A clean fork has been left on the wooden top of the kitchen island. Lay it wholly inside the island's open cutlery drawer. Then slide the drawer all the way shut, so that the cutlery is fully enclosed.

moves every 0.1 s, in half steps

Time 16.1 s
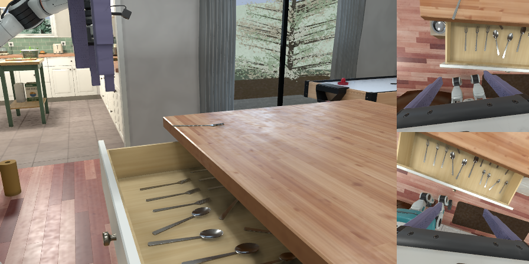C516 R454516393500600500551500414128e409480342 L430538495500600500551500414128e366483532

L500500500500500500491
L513504506501502498500
L530510517502508494472
L553518531502514488500
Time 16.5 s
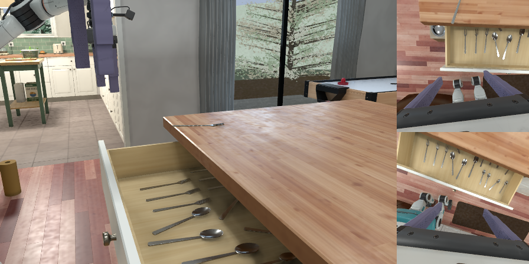C516 R454516393500600500551500414128e409480342 L435539497503600501547499412128e367484532

L573528546503520484460
L587534555506522481460e520528505
L593536557507524479460e518528502
L593538555505524479460e520534505
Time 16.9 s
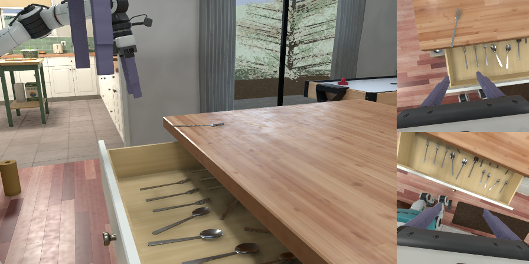C516 R454516393500600500551500414128e409480342 L454547509517598502531497405073e372490533

L593540555505524479460
L591544554508524477477
L592548552506524477492
L588550547505524479500
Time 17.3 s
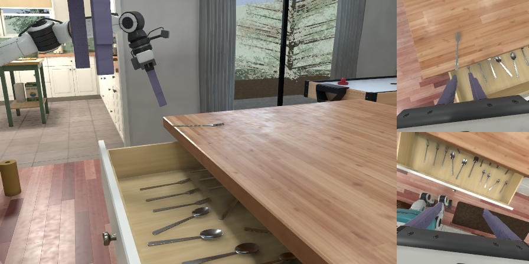C516 R454516393500600500551500414128e409480342 L474557521532595501513497401036e378501534

L583554541507524479500
L568550530506520481500
L549538517503514486500
L529522508501508490500
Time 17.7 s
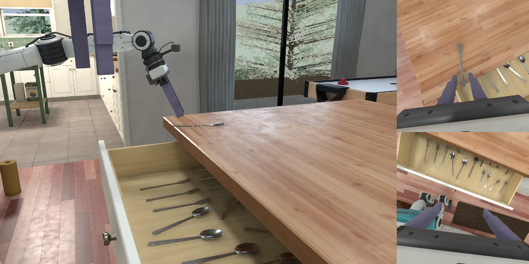C516 R454516393500600500551500414128e409480342 L486567526543590499499499400036e383512531

L512508502
hold
hold
L509510499
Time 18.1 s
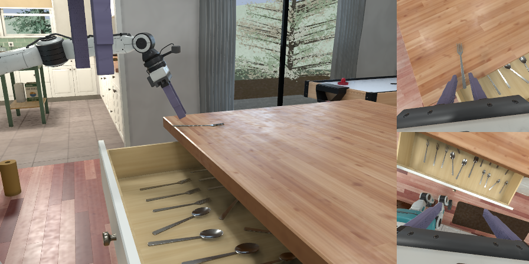C516 R454516393500600500551500414128e409480342 L487567527544590499499500400036e383513532

L516520501501500498500
L517526499
L515524501
L513522498
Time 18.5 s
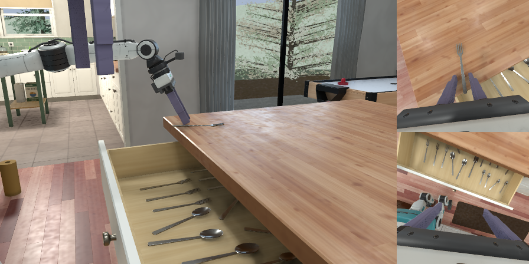C516 R454516393500600500551500414128e409480342 L491573527545589499499500400036e385517528

L511516499501500498500
L504510499
hold
hold
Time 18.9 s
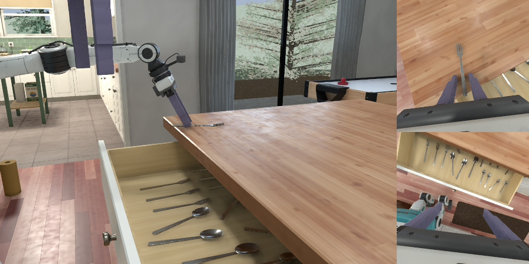C516 R454516393500600500551500414128e409480342 L492575526545589499499500400036e386519527

L502500501500500500464
hold
L500500500
hold
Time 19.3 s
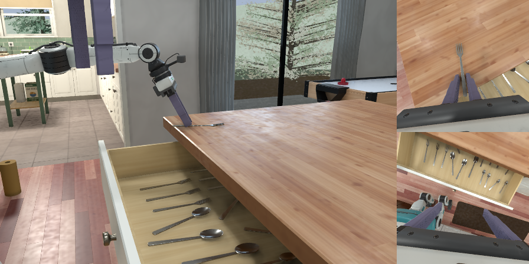C516 R454516393500600500551500414128e409480342 L492575526545589499499500400011e386519526

hold
hold
L498496499
L490482499e489478515
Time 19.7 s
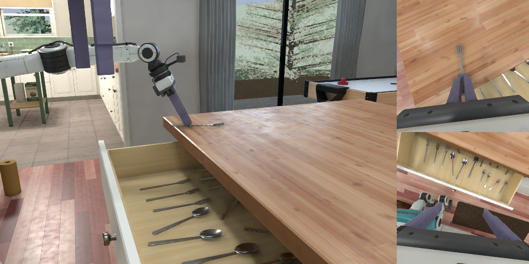C516 R454516393500600500551500414128e409480342 L492574526545589499498500400008e386518526

L479468499
L472466497
L470472496
L482484498
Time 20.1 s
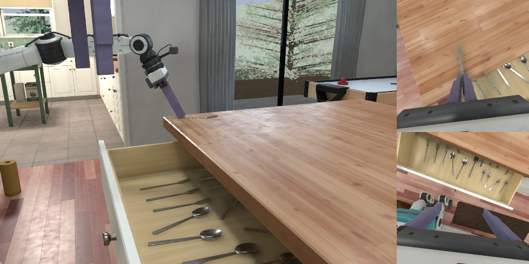C516 R454516393500600500551500414128e409480342 L486567526546589500499500400008e381511534

L494494498
hold
hold
L483494494
L462488487499498502500
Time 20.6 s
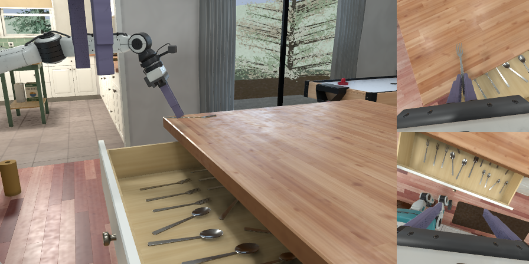C516 R454516393500600500551500414128e409480342 L484567525545589499499500400008e379510536

L439480479499494502500
L422478469499490502500e448448541
L411480463499484504500
L405488461498478506500
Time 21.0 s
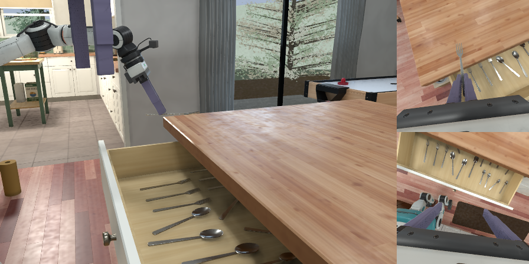C516 R454516393500600500551500414128e409480342 L468562519545589503507500400008e369500545

L403502461500476506500
L407516462499476508500e471464505
L421534467498478512500e486476497
L438552472495482513500e499494496
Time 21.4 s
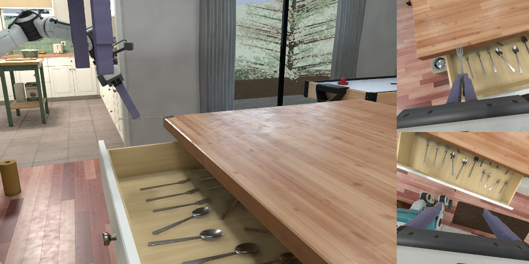C516 R454516393500600500551500414128e409480342 L449565511539592510524500403008e362492547

L462568481496486511500
L484580492497490509500
L506584500497494508500
L523584506499498504500e535542491
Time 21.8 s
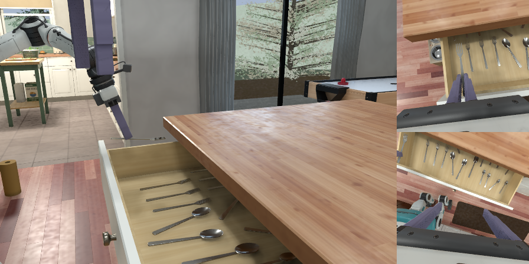C516 R454516393500600500551500414128e409480342 L444582508531595510532500405008e366498546

L528582510e530540491
L528580510501500496500e525542494
L521580507502500494500e523542493
L511578504502500494500e518540496
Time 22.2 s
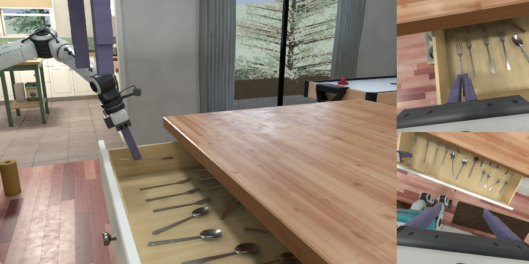C516 R454516393500600500551500414128e409480342 L450601510532594511533500405008e373508544

L506568502e513536498
L503558499e512530496
L500544500501500498500
L498532499
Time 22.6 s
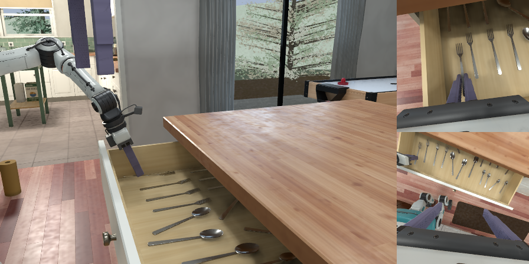C516 R454516393500600500551500414128e409480342 L451614511533593512533500405008e376515543

L496524499
L498520499
L500518500
L500518500500500500517
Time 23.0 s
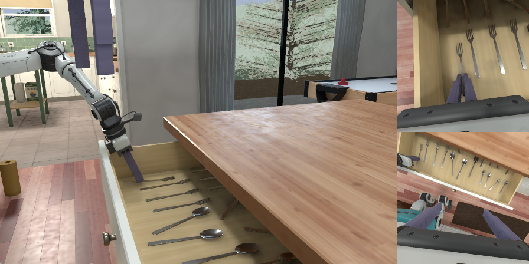C516 R454516393500600500551500414128e409480342 L450619510534593512533500405008e377518543

hold
hold
hold
hold
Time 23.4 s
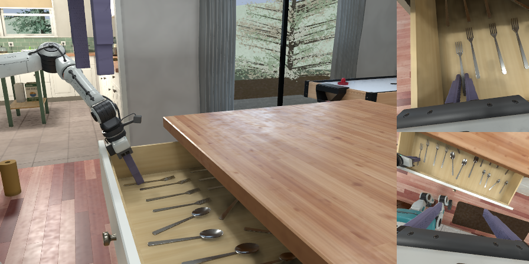C516 R454516393500600500551500414128e409480342 L450620510534593512532500405023e377519543

hold
hold
hold
L498482499
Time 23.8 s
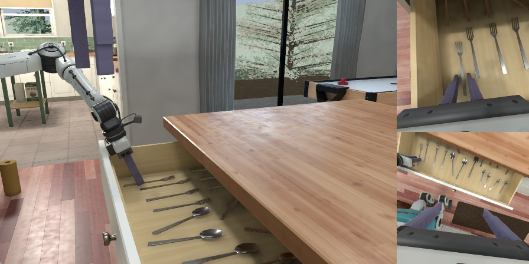C516 R454516393500600500551500414128e409480342 L450620510534593512532500405025e377519543

L499460497
L496434492e489456501
L493416485e483442501
L485408476
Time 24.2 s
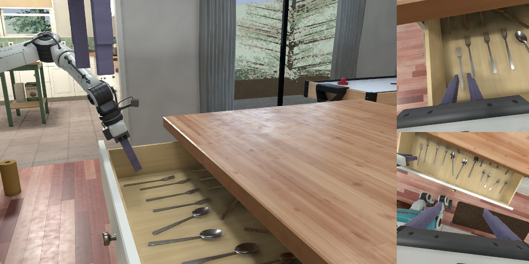C516 R454516393500600500551500414128e409480342 L449604508534593512532500405025e374510543

L478410465
L472416452
L464424443e489450482
L457436435e491450476
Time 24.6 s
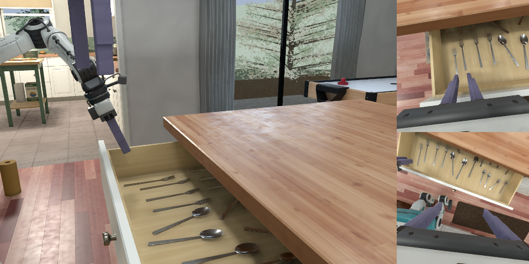C516 R454516393500600500551500414128e409480342 L442586497534593512532500405025e371498541

L451450428e495456471
L445466424e501464466
L442484423e507470462
L445506426e514482460
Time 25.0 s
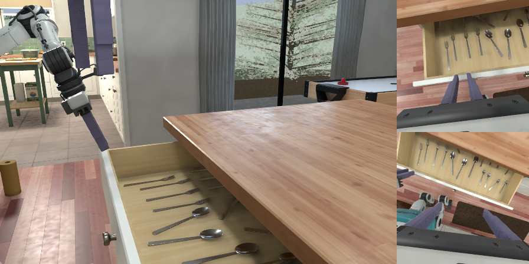C516 R454516393500600500551500414128e409480343 L429580480534593512533500405025e371490534

L450526435e521494458
L462546449
L476562464
L494576481
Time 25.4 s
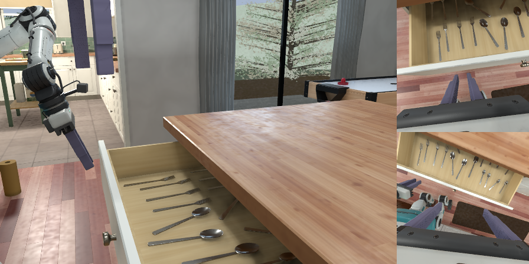C516 R454516393500600500551500414128e409480343 L422591470534593512533500405025e377491525

L507578492
L513564500e523532487
L513542505
L509520503
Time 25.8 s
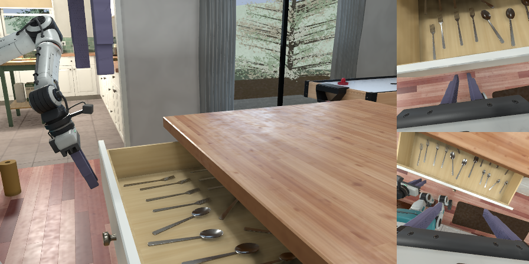C516 R454516393500600500551500414128e409480342 L425603470534593512533500405025e382498522

L504506501
hold
hold
L515500505501500498500
L532500511501500496500
